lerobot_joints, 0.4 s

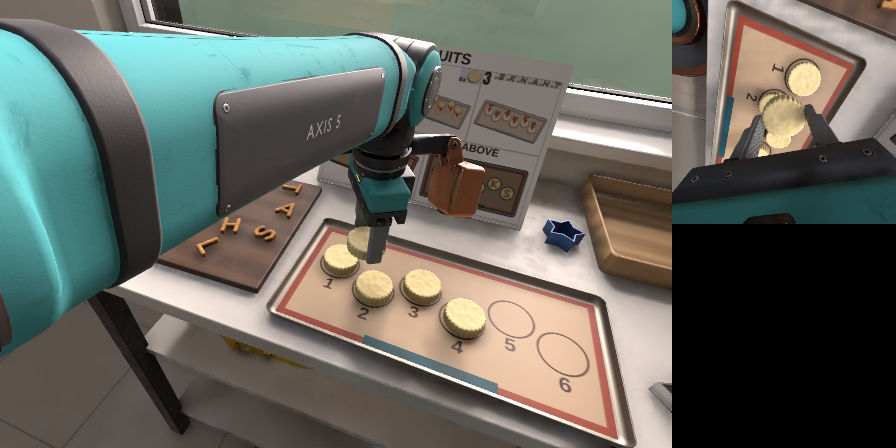R joints 11 -6 106 0 79 49, 586 -102 94, 0 1 -100, 87 50 0, 56. Camera 204 -164 448, 73 21 -65, 32 -95 4
{"j1.pos": 11.1, "j2.pos": -5.7, "j3.pos": 106.3, "j4.pos": 0.5, "j5.pos": 79.3, "j6.pos": 48.9, "grip.pos": 51}

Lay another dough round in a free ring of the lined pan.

{"j1.pos": 23.1, "j2.pos": -1.7, "j3.pos": 102.5, "j4.pos": -0.1, "j5.pos": 79.1, "j6.pos": 37.1, "grip.pos": 48}
